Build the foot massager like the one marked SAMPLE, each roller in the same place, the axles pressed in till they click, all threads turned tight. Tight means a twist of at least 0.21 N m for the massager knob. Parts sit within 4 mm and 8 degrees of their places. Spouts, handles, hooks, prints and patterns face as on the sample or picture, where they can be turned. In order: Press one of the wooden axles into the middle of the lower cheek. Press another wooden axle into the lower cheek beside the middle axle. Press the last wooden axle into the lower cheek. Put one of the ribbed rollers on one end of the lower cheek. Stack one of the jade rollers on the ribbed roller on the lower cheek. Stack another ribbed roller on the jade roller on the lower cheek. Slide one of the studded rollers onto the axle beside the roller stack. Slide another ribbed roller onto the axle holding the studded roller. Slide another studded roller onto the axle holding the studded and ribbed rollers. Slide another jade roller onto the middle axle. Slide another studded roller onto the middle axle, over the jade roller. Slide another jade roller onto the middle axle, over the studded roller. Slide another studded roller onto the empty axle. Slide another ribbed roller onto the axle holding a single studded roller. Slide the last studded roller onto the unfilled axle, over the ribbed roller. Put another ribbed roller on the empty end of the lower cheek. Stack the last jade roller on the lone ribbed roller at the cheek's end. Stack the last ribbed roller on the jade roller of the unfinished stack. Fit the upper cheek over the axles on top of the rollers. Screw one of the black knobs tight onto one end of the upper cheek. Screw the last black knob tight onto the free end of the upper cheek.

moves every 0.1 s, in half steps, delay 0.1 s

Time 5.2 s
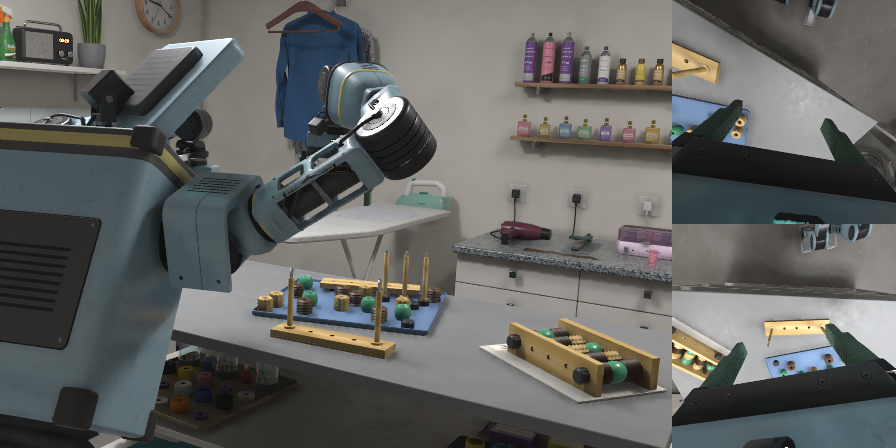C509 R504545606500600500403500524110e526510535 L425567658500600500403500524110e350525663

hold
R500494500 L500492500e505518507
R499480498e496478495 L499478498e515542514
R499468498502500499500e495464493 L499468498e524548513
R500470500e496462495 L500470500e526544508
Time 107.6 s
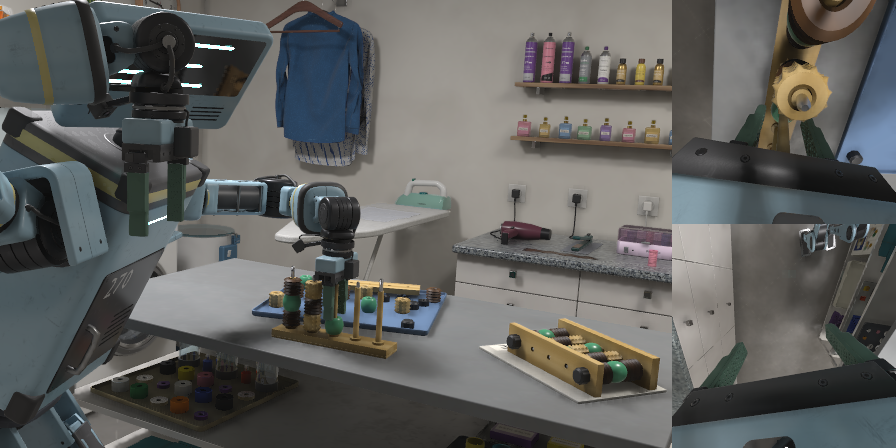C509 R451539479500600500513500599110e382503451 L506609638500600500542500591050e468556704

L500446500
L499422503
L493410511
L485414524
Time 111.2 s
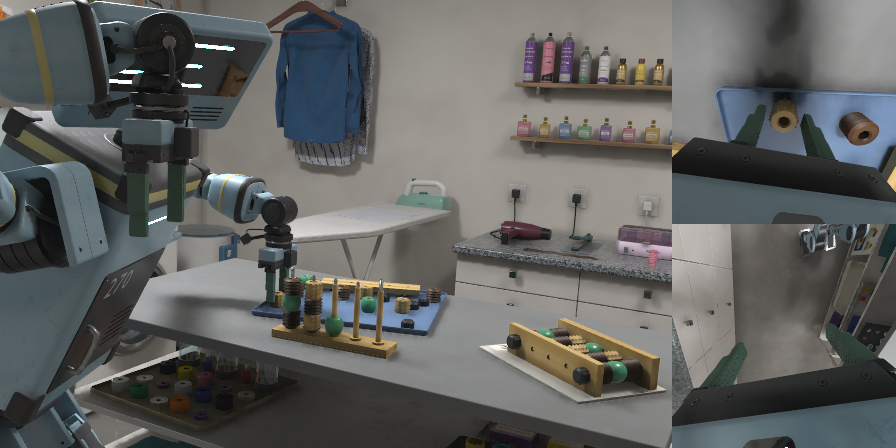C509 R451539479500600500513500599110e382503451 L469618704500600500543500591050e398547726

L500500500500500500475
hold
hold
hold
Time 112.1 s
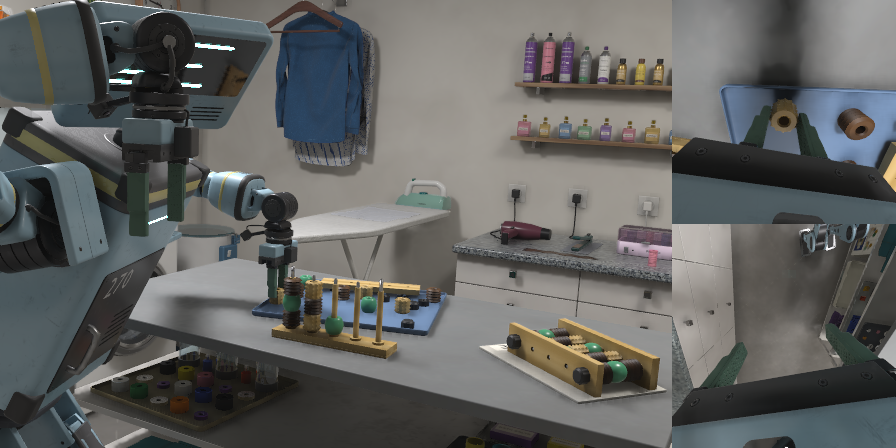C509 R451539479500600500513500599110e382503451 L470615703500600500543500591037e397547726

L537440430
L546446418
L548450413
L548452411
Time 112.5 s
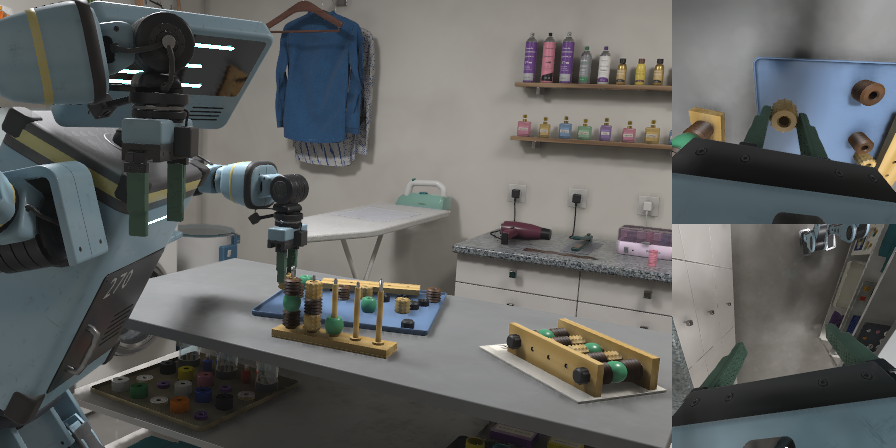C509 R451539479500600500513500599110e382503451 L477602690500600500542500591037e410548727

L548452411
L548452411
L548452411e613494467
L548452411
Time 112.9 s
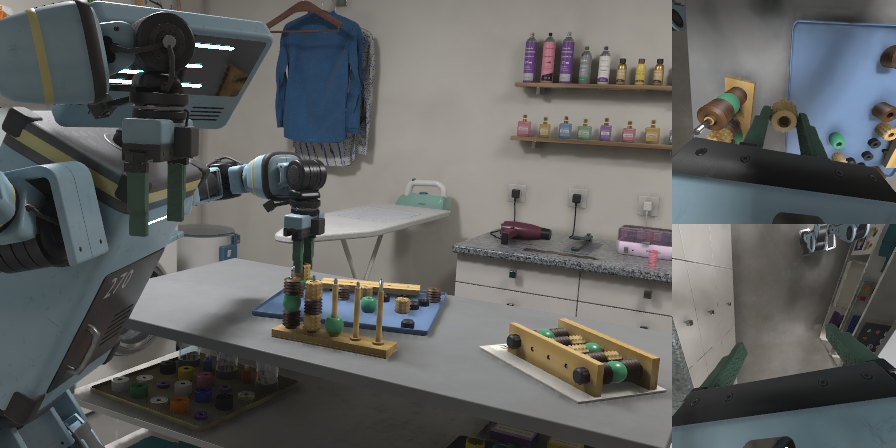C509 R451539479500600500513500599110e382503451 L487592671500600500542500591037e434549724

L548452411
L548454411
L545456417
L541462422
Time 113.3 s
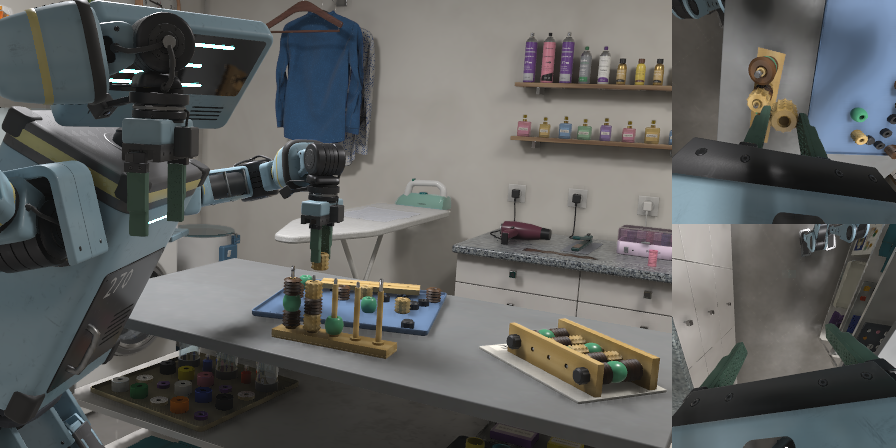C509 R451539479499600500513500599110e382503451 L498582652500600500542500591037e457546713

L532476440
L522490460e533488467
L511506482e512494487
L504514494
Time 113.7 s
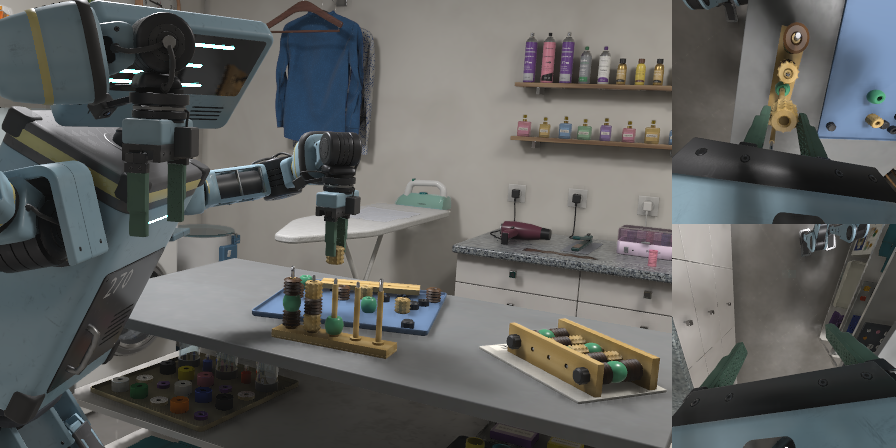C509 R451539479500600500513500599110e382503451 L505576639500600500542500591037e469543703

L500516500
L500512500
L500510500
L500506500
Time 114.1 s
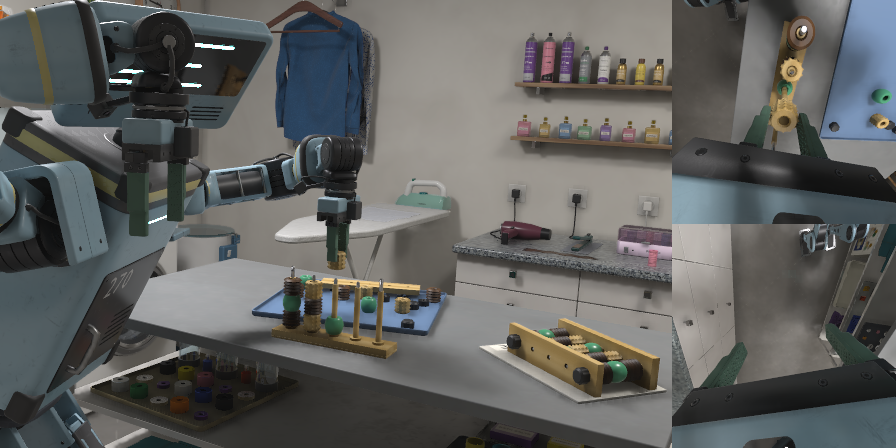C509 R451539479500600500513500599110e382503451 L506579638500600500542500591037e470544702

hold
hold
hold
L501512502
L501524502
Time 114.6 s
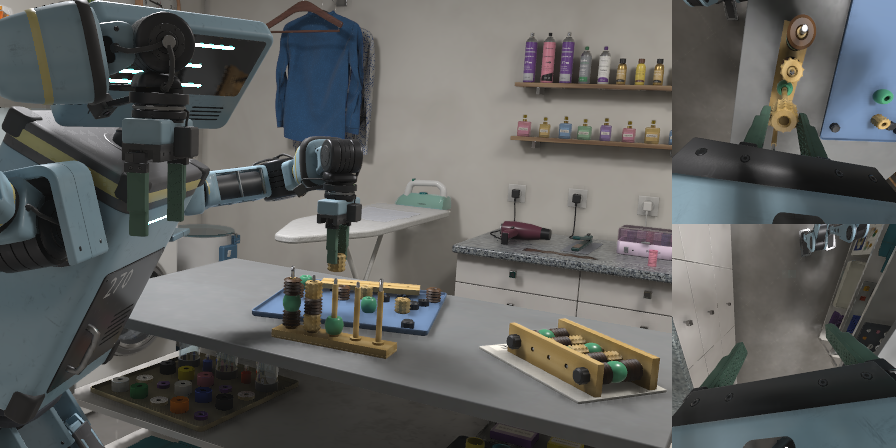C509 R451539479500600500513500599110e382503451 L506580638500600500542500591037e470544703

L501532502
L500532500
L500534500
L500538500
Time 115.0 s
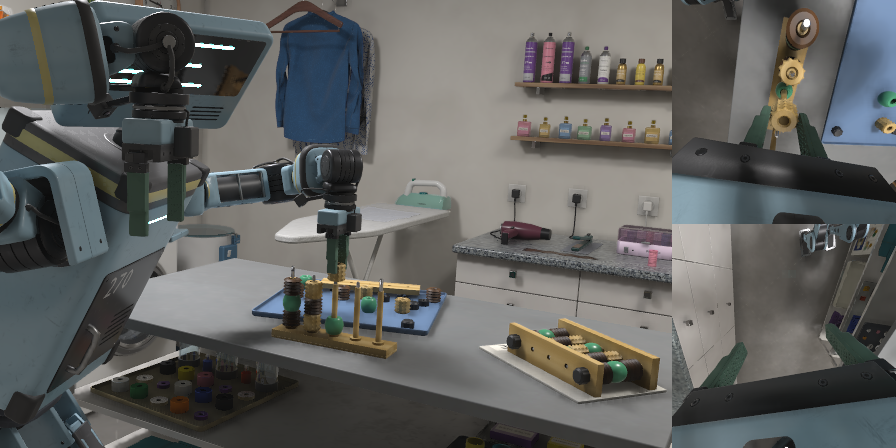C509 R451539479500600500513500599110e382503451 L506587638500600500542500591037e469548704

L500548500
L500556500
L500556500
L500550500
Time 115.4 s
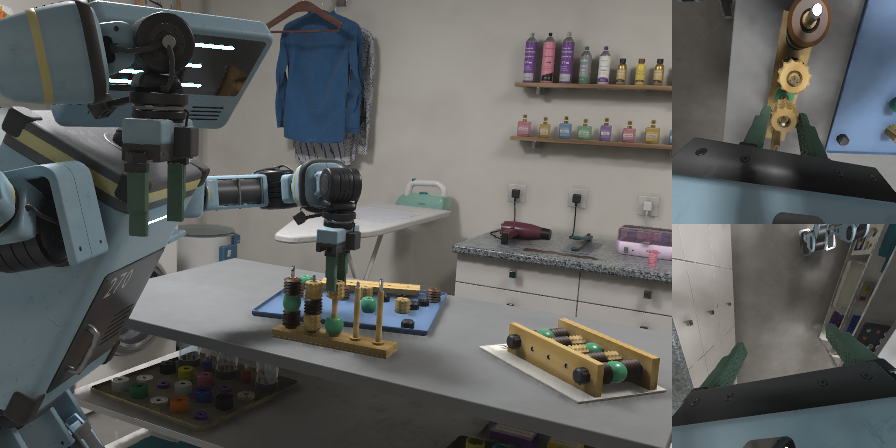C509 R451539479500600500513500599110e382503451 L506596638500600500542500591037e468551704

L500538500e497508503
L500524500
L500510500
hold
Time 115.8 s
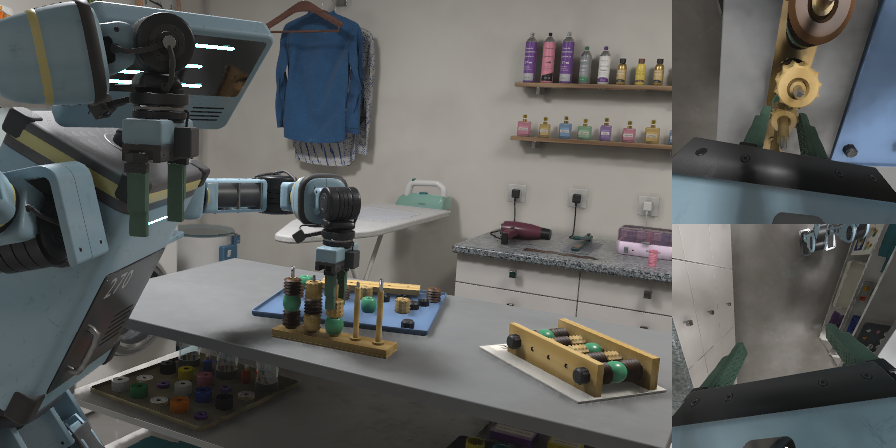C509 R451539479500600500513500599110e382503451 L506604638500600500542500591037e468554705

hold
hold
L500500500500500500513
hold
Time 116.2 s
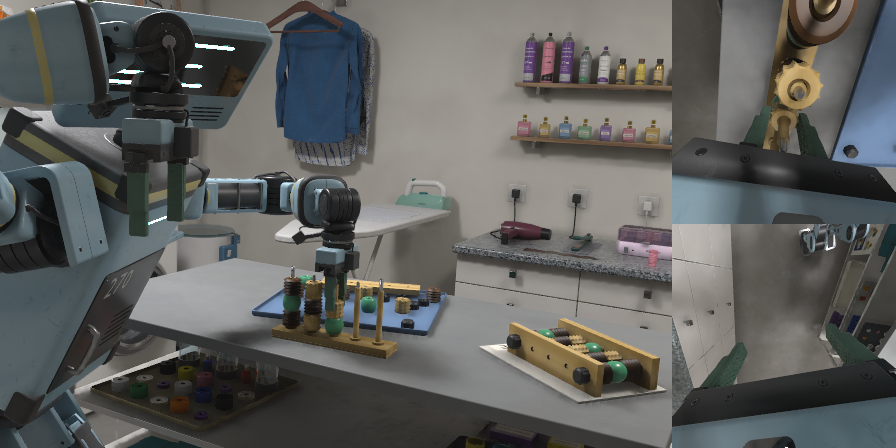C509 R451539479500600500513500599110e382503451 L506605638500600500542500591038e468554705

hold
hold
L500490500
L500474500
L501452502
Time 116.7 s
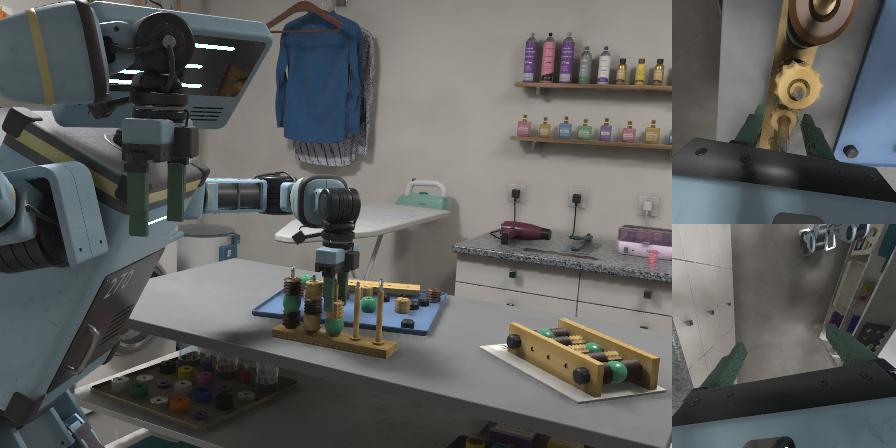C509 R451539479500600500513500599110e382503451 L506604638500600500542500591050e468554705

L501428502
L503420509
L507428519
L510454535
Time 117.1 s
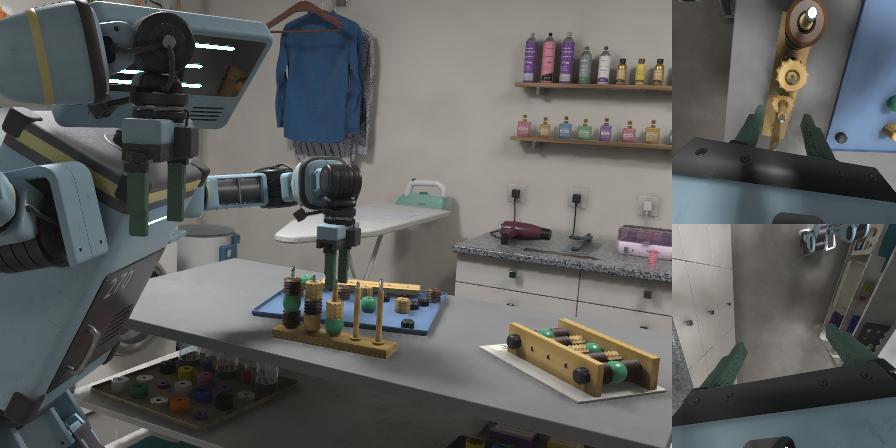C509 R451539479500600500513500599110e382503451 L506588639501600500542500591050e468548705

L515486550
L523512566e469500526
L528528581e459506533
L530534591e458506532
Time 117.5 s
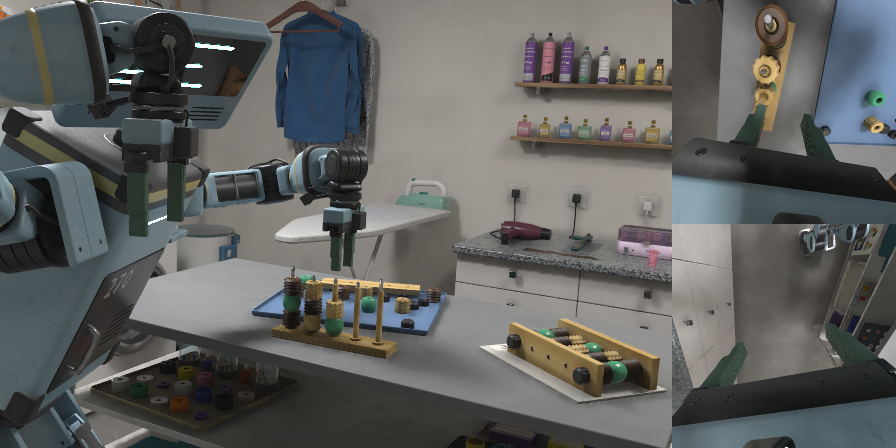C509 R451539479500600500513500599110e381503451 L510586651500600500542500591050e461548710

L528536594
L530532593
L530536593
L531536595
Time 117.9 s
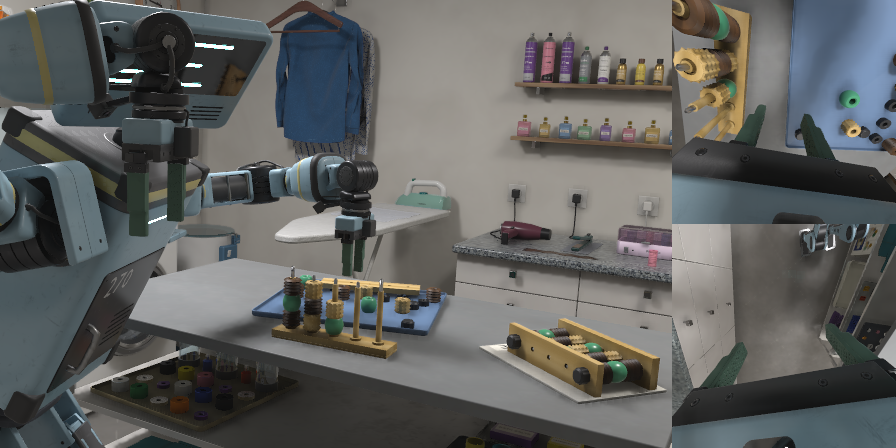C509 R451539479500600500513500599110e382503451 L515593669500600500542500591050e455550714

L530536593
L529536589
L528536586
L523532572
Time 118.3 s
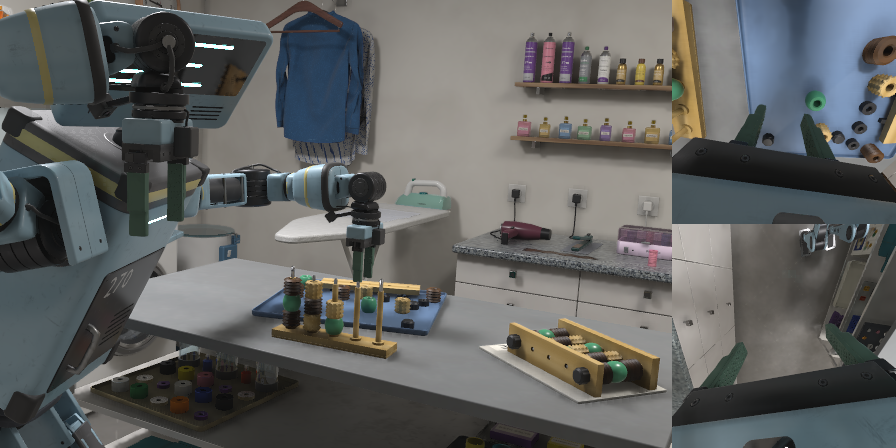C509 R451539479500600500513500599110e382503451 L522601689500600500542500591050e451552717

L518530551
L510524528
L504520511
L501514502
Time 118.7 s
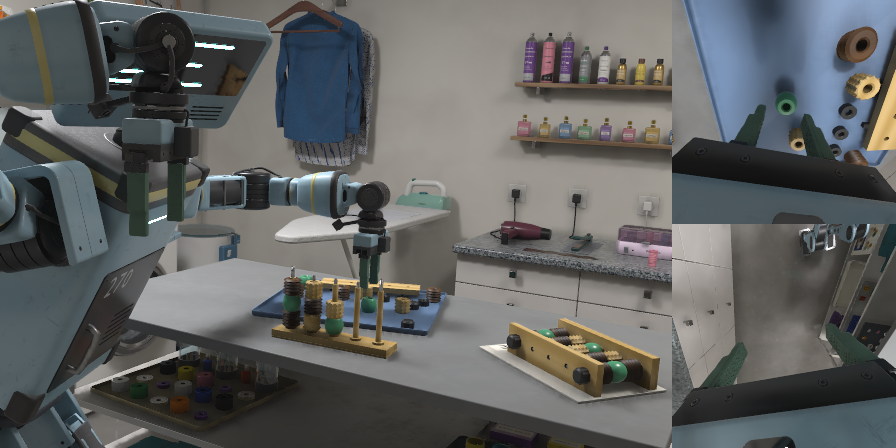C509 R451539479500600500513500599110e382503451 L525607701500600500543500591050e450553717

L499510498
L499506498
hold
hold
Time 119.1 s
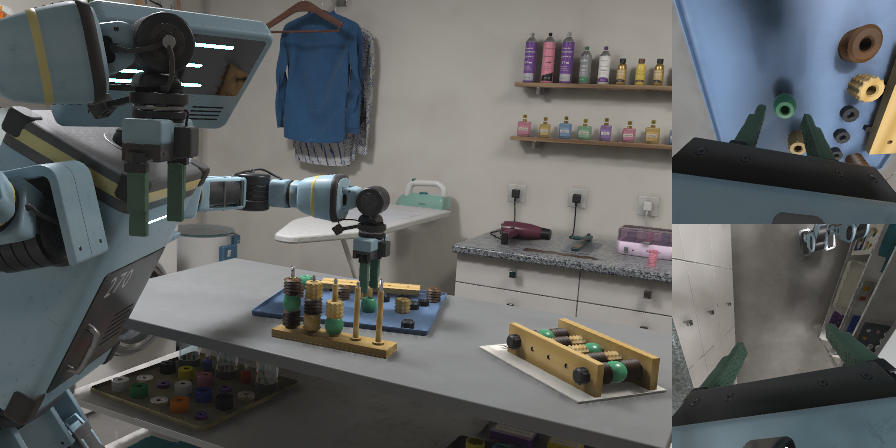C509 R451539479500600500513500599110e382503451 L525610701500600500543500591050e450554717

hold
L503510501
L504522501
L504532501e506498498
L503534501e504498499
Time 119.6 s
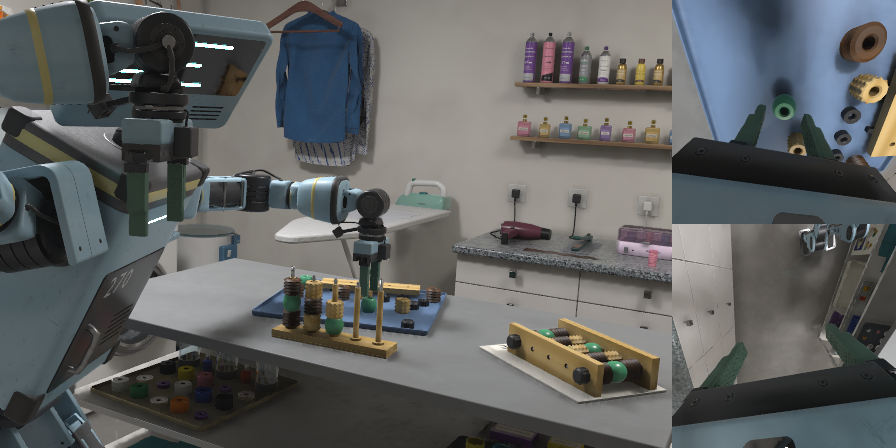C509 R451539479500600500513500599110e382503451 L526612701500600500542500591050e451555717

L500528500e497506499
L499520498
L500512500
hold
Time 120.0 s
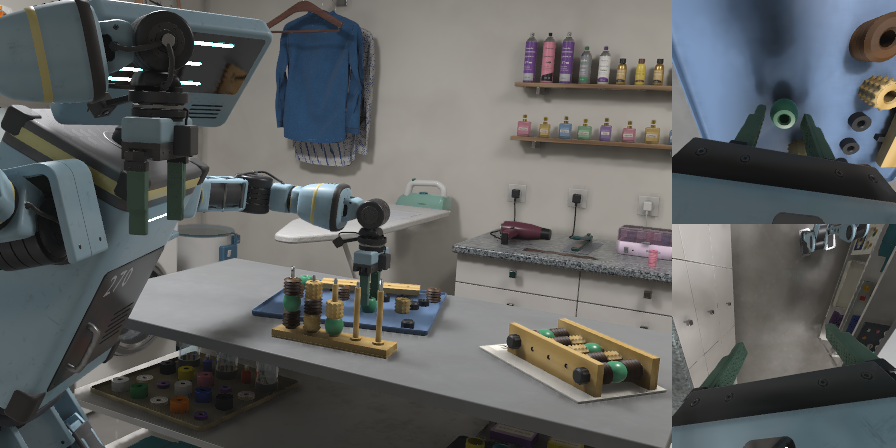C509 R451539479500600500513500599110e381502451 L526618701500600500542500591050e451555716

hold
hold
L498500501500500500475
hold
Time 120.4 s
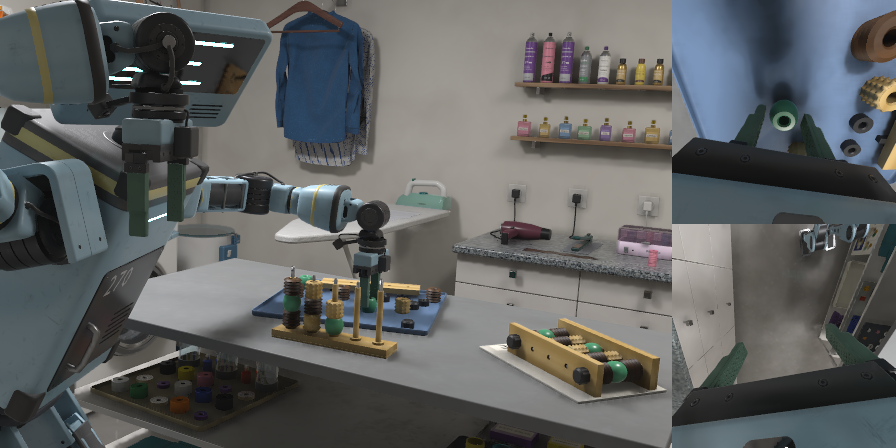C509 R451539479500600500513500599110e381502451 L526618701500600500543500591047e451555716

L500500500
hold
L500498500
L500486500
L498468494
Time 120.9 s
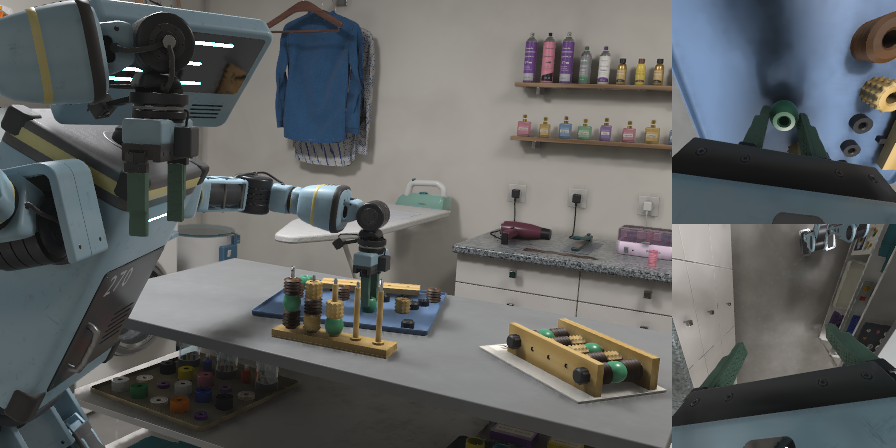C509 R451539479500600500513500599110e381502451 L526617701500600500543500590038e451555716

L494452477
L487440458
L478440438
L473442423
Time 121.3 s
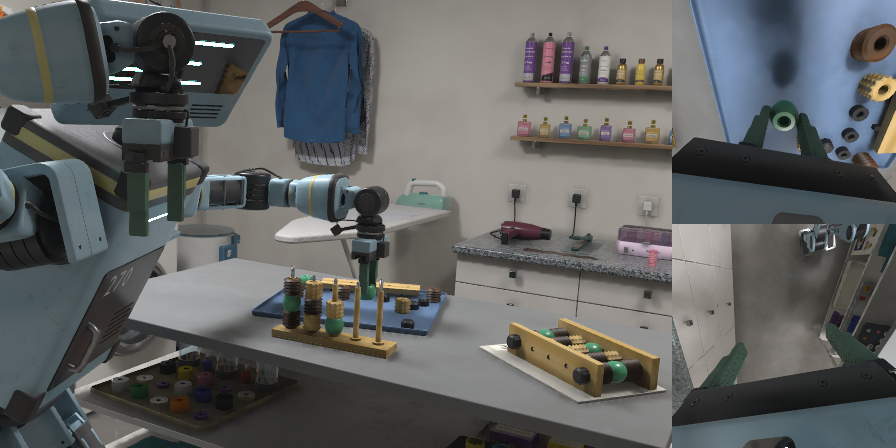C509 R451539479500600500513500599110e381502451 L523606693500600500542500591038e450553717

L470446415
L472450414
L472452412e523484488
L472450412
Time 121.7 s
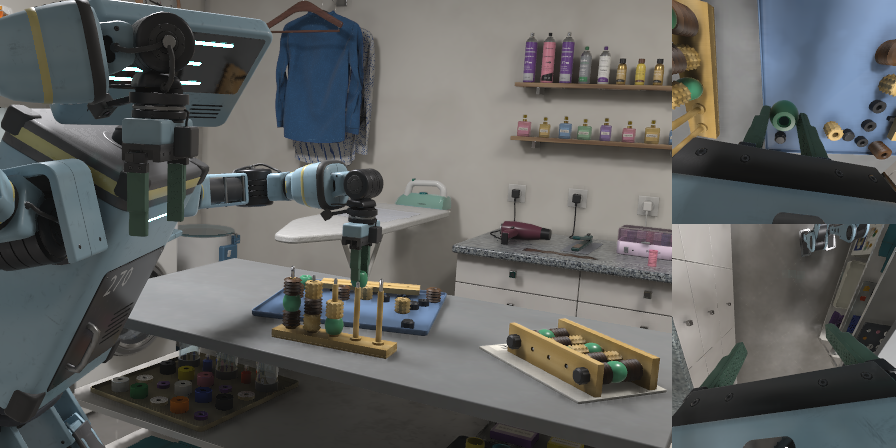C509 R451539479499600500513500599110e381502451 L518596677500600500542499591038e452551716

L470450413
L470450415
L472452414
L472452414
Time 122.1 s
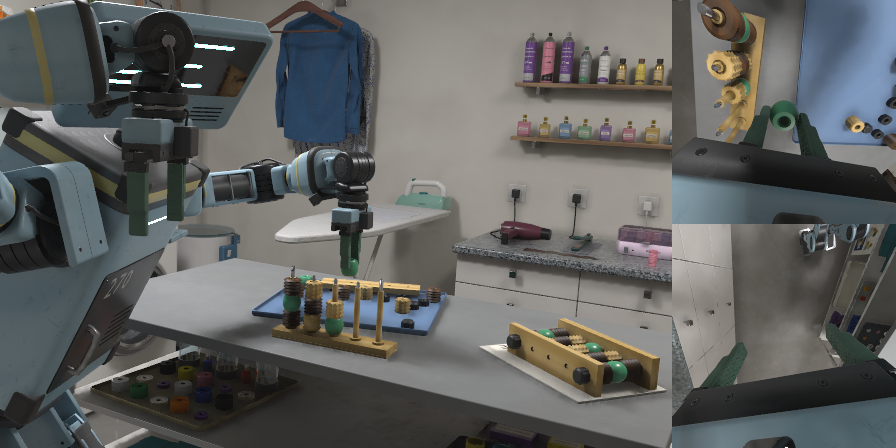C509 R451539479500600500513500599110e382503451 L512585658500600500542500591038e458548712

L474454418
L476460426e540478463
L480476443e527480474
L487492462
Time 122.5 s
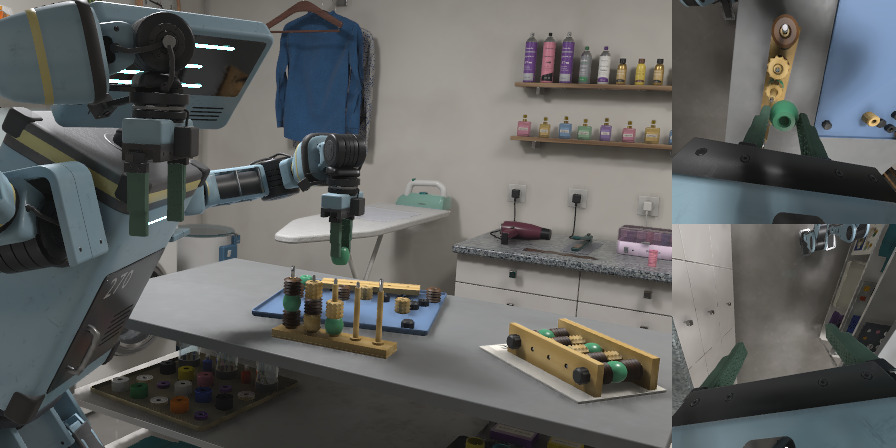C509 R451539479500600500513500599110e382503451 L507576641500600500542500591038e467544705

L494506483
L498514494
L500516500
L501512502
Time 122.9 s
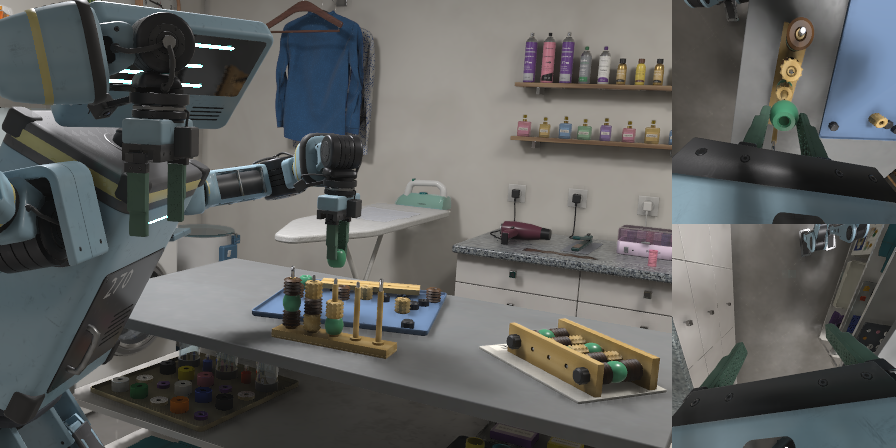C509 R451539479499600500513500599110e382503451 L506578638500600500542500591038e470544702

L501508502
L500506500
hold
hold
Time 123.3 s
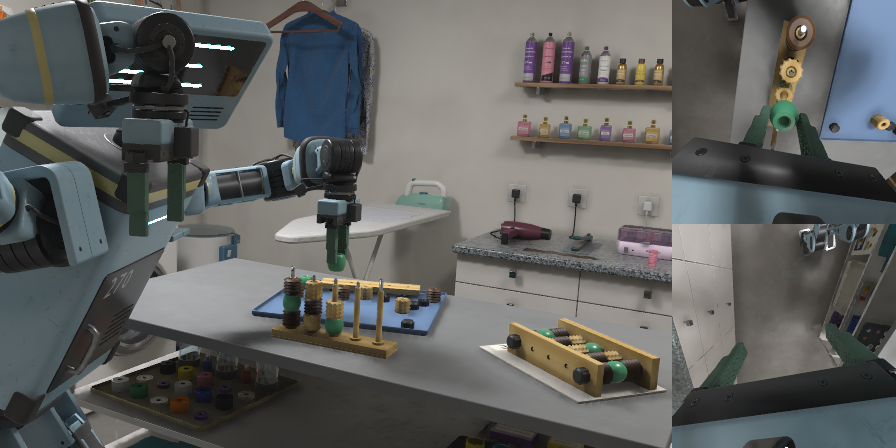C509 R451539479500600500513500599110e382503451 L506580638500600500542500591038e469544703

hold
L502514499
L501528497
L499538498
L500538500
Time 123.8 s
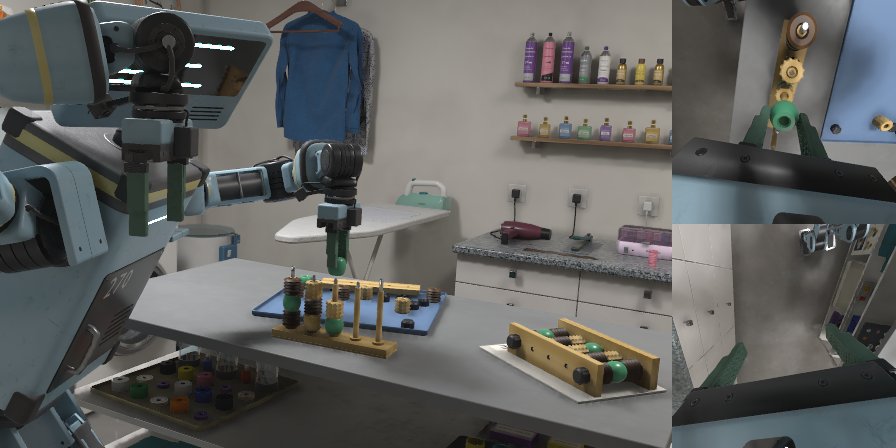C509 R451539479500600500513500599110e382503451 L506583638500600500542500591038e469546703

L500544500
L500546500
L500540500
L500528500
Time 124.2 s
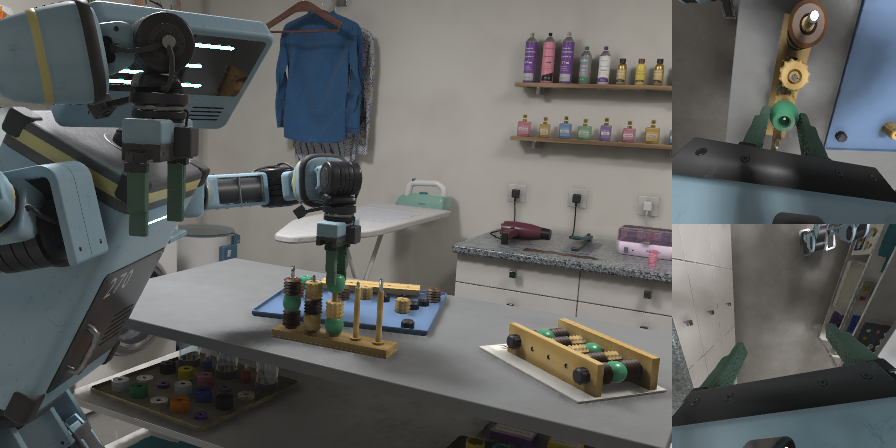C509 R451539479500600500513500599110e382503451 L506592638500600500542500591038e469550704

L500514500
hold
L500500500
hold
L500500500500500500512
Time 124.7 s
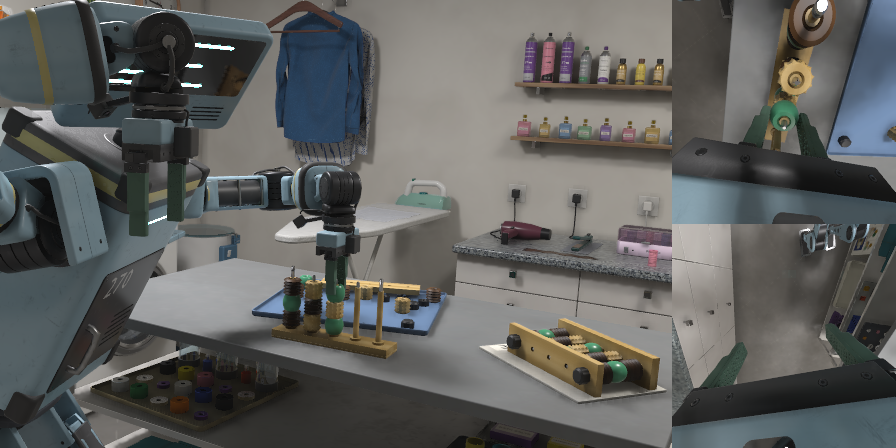C509 R451539479500600500513500599110e382503451 L506596638500600500542500591038e468551704

hold
hold
hold
L500498500
L501484502
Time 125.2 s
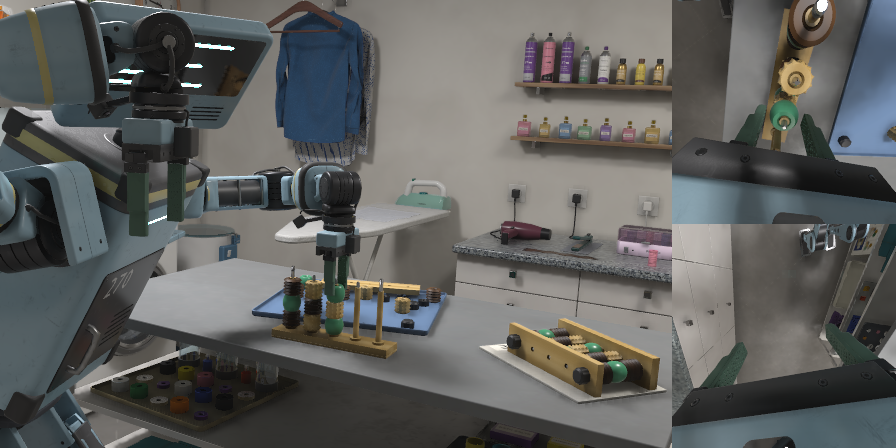C509 R451539479500600500513500599110e382503451 L506596638500600500542500591050e468551704

L501466504
L508452510
L514448521500498500500e495472504
L524468538501494502500e489484510
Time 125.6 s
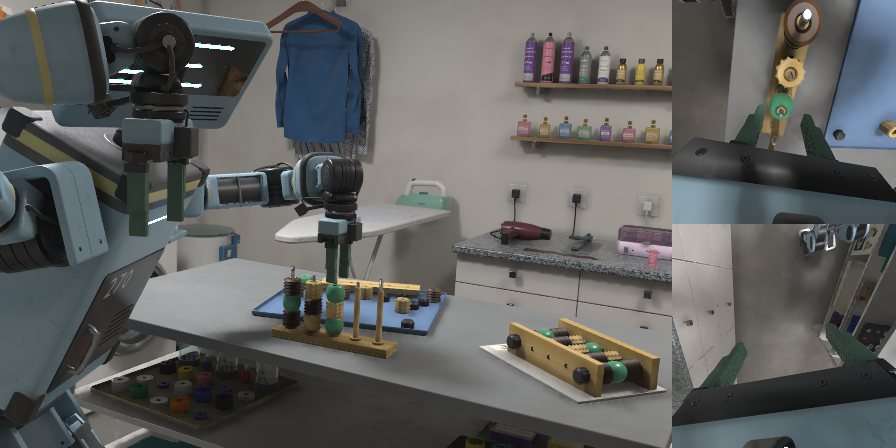C509 R451539479500600500513500599110e382503451 L507588639500600500542500591050e468549704

L534494554500488500500e484498514
L545514569500480500500e477506521
L551522580500474500500
L552528583500470500500
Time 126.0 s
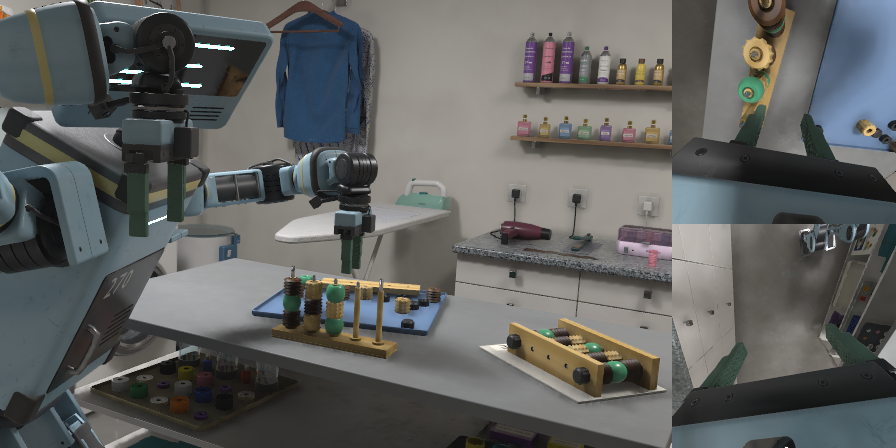C509 R451539479499600500513500599110e382503451 L515587652500600500532500595050e465547707

L552530583500468500500
L553530585502468499500
L554530583502470499500
L554530583499470498500
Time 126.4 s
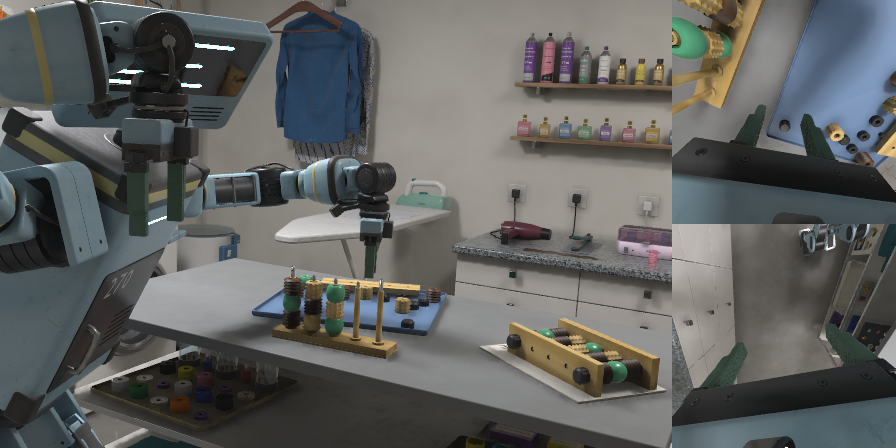C509 R451539479500600500513500599110e382503451 L526594670499600500509500600050e462550710

L554528583499468498500e505502496
L554530583502468499500e513500489
L554528581502470499500
L550530578502474499500
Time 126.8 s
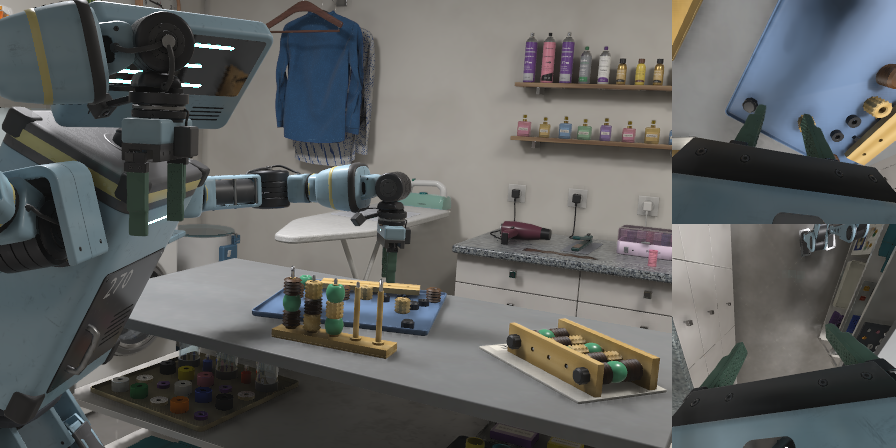C509 R451539479500600500513500599110e381503451 L538601691499600500483500599050e464551708

L548530572501482497500
L536528555499490498500
L524524534
L512520515502500499500
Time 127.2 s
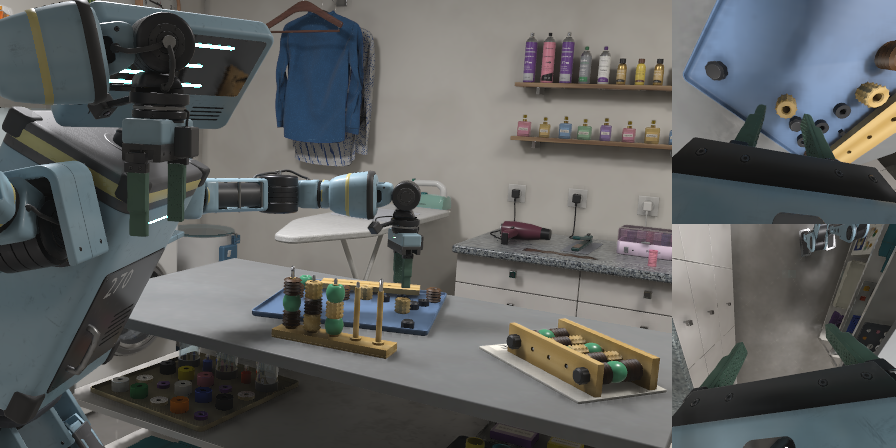C509 R451539479500600500513500599110e382503451 L546607703499600499474501597050e469554703

L506518504
L502512499
L499508498
L500504500
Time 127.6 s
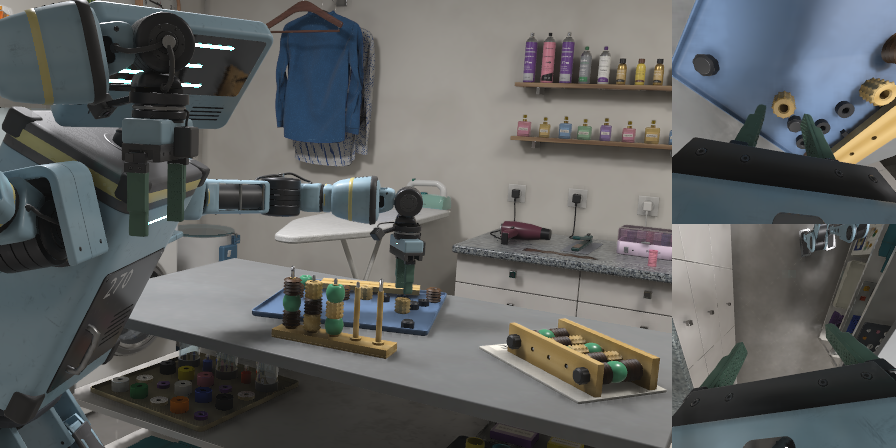C509 R451539479500600500513500599110e382503451 L547609703500600500474500597050e470555702

hold
hold
hold
L499516498
L499530498
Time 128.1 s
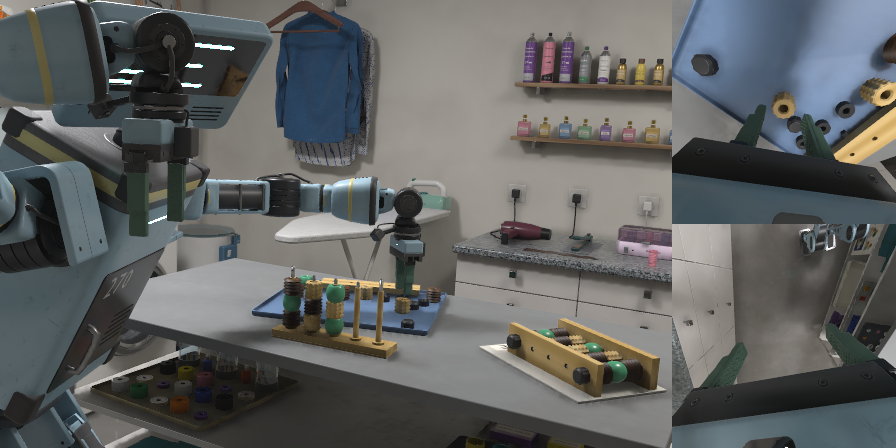C509 R451539479500600500513500599110e382503451 L547610704500600500474500597050e470555702

L500534500
L501526502
L500516500
hold
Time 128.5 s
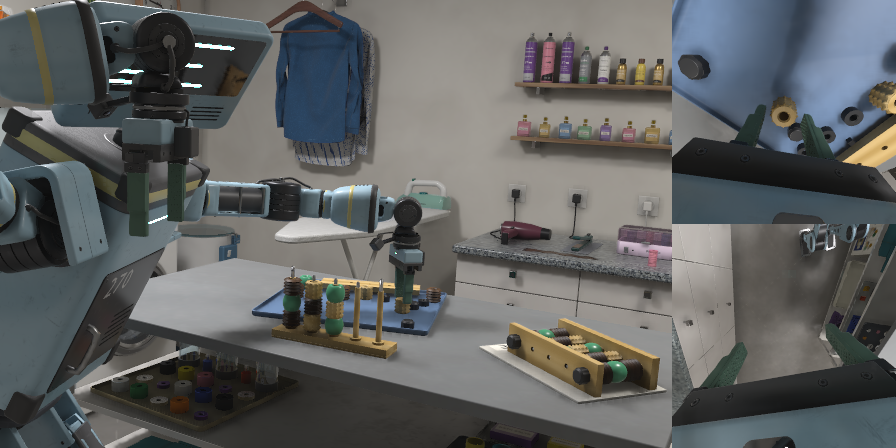C509 R451539479500600500513500599110e382503451 L547616703500600500474500597050e470557702

hold
hold
L498500501500500500475
hold
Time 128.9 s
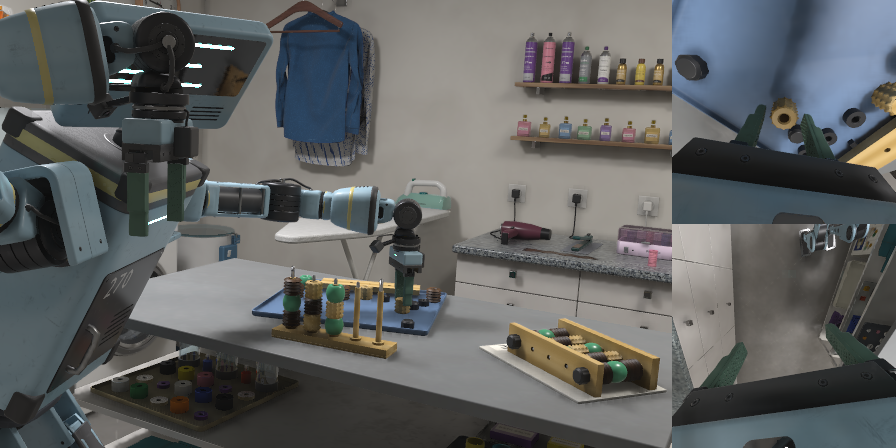C509 R451539479500600500513500599110e382503451 L547617703500600500474500597048e470558702

hold
hold
L500492500
L499476498
L494456483
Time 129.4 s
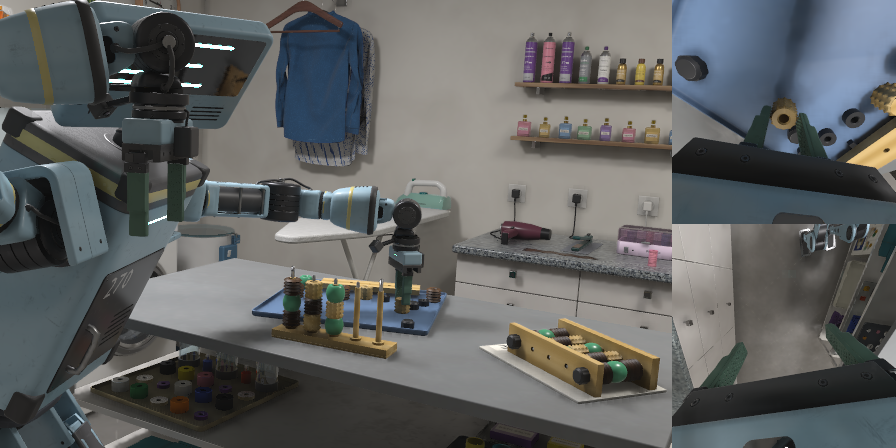C509 R451539479500600500513500599110e382503451 L546616703500600500474500597037e470557702

L484442459500504500500e486472515
L473438435500512500500
L465442419498522501500
L460448408498528501500
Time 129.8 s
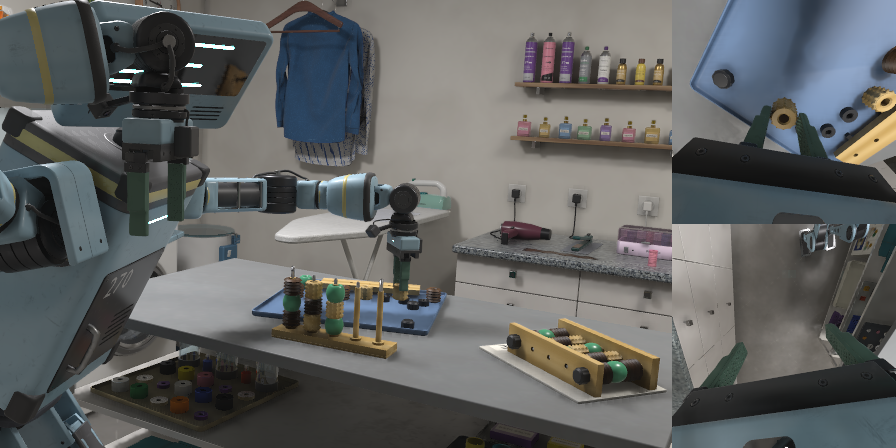C509 R451539479500600500513500599110e382503451 L543605695500600501478499598037e467553705

L459450406501532502500
L458452404501534502500
L460452404498534501500e508482493
L460452404498534501500e511480490
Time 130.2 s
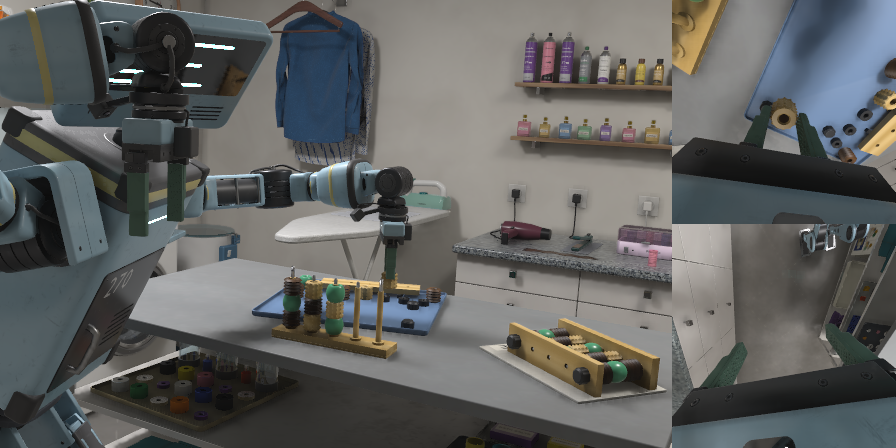C509 R451539479499600500513500599110e382503451 L535594676500600501500499600037e466550707

L461452406499532503500
L459454406501532502500
L461450406500534500500
L461454408498530501500
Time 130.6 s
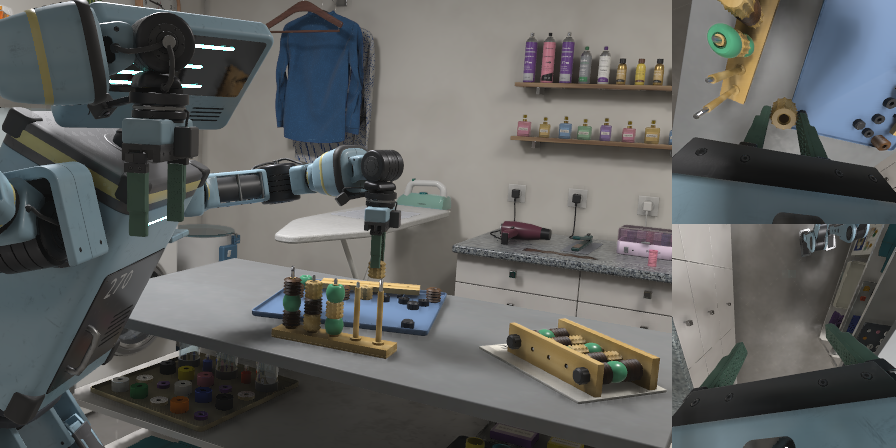C509 R451539479499600500513500599110e382503451 L526584655500600500525500597037e469547703

L463458411498524501500e527474467
L468468426500514500500e520464472
L477482447500506500500e514470478
L487498469
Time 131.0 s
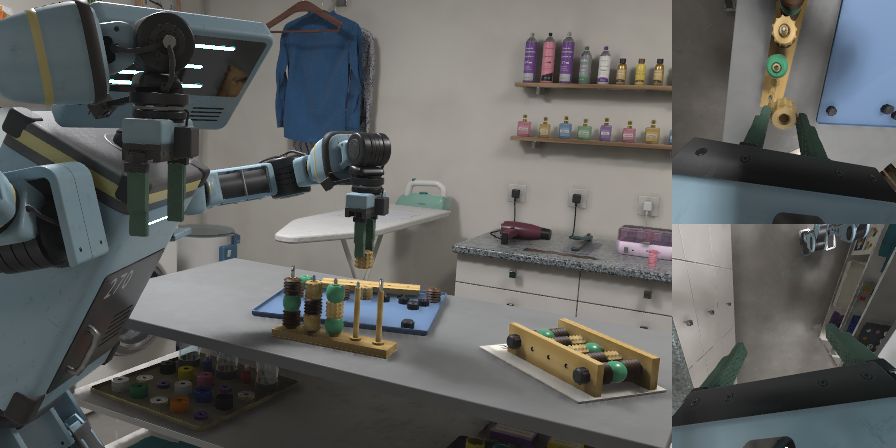C509 R451539479500600500513500599110e382503451 L519575637501600500541500591037e475541696

L495512487
L499518498
L500514500
L500510500
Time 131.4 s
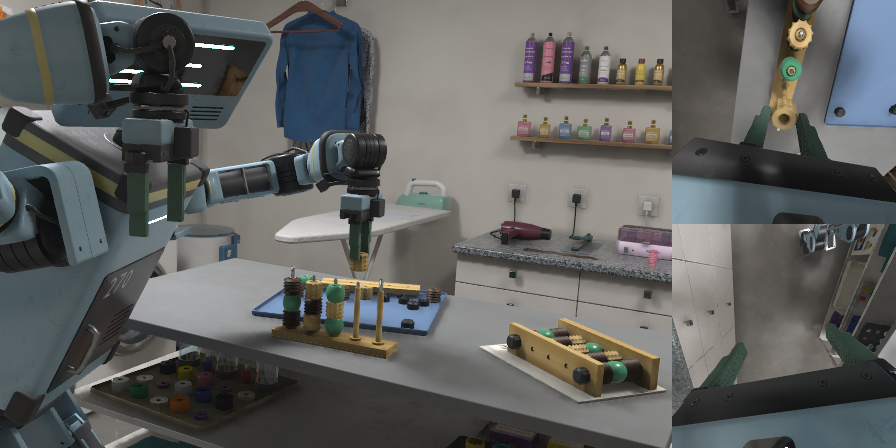C509 R451539479499600500513500599110e382503451 L517577633500600500542500591037e476541695

L500508500
hold
hold
hold
